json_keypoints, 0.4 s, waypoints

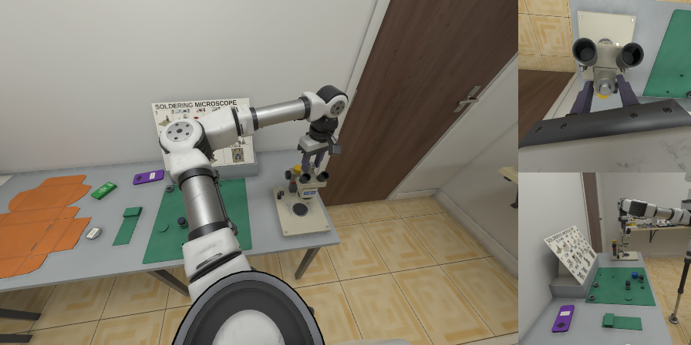R 659 -245 265, 1 1 -100, -29 96 0, 43. Base. Camera 250 -11 677, 69 -9 -72, -13 -99 0
{"arm": {"points": [658.5, -245.4, 384.9, 668.3, -274.6, 264.8, 650.0, -214.8, 265.0]}, "base": [0.0, 0.0, 0.000]}

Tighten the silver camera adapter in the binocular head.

{"arm": {"points": [659.1, -244.8, 384.1, 688.5, -255.0, 264.0, 629.8, -233.5, 264.2]}, "base": [0.0, -0.1, 0.000]}
